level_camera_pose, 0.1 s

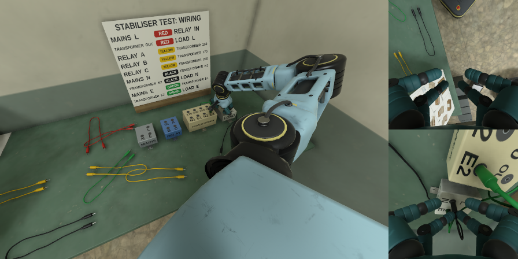R 157 536 592, 20 93 32, -68 -10 73, 33, tips 19 -24 109, 19 24 109, -19 13 129, -19 -4 125. L -522 286 -134, 0 100 0, 17 0 -99, 32, tips 19 24 109, 19 -24 109, -19 -17 131, -19 16 131. Base. Head -57 50. Camera 617, 0 77 64, 100 0 0
R539634398520593532432490573033t500500500i500500500m500500500r500500500 L369572216500600500517500401032t500500500i500500500m500500500r500500500 B500500500 E500500

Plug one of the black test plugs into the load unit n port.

R539636398520593531432490573033m500504499r500491502 L369572217500600500517500401032
